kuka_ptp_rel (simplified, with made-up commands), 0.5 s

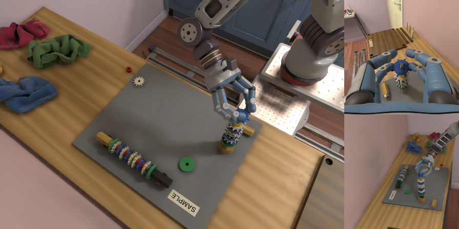R joints 40 21 117 61 83 -50, 723 -91 285, 34 84 -42, 93 -38 0, 16, tips 18 -16 145, 18 16 145, -18 24 146, -18 -26 147. Torso joints 418. Base. Camera 1074 -55 853, -37 -30 -88, -57 82 -4

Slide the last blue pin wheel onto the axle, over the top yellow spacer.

PTP_REL {A1 -0.02, A2 2.82, A3 1.28, A4 0.52, A5 -2.01, A6 -3.61}
GRIP(43.5)
SET_thumb({thumb_x 0.0, thumb_y -16.2, thumb_z 1.6})
SET_index({index_x 0.0, index_y 17.3, index_z 2.0})
SET_middle({middle_x 0.0, middle_y 15.8, middle_z 2.1})
SET_ring({ring_x 0.0, ring_y -14.3, ring_z 1.5})
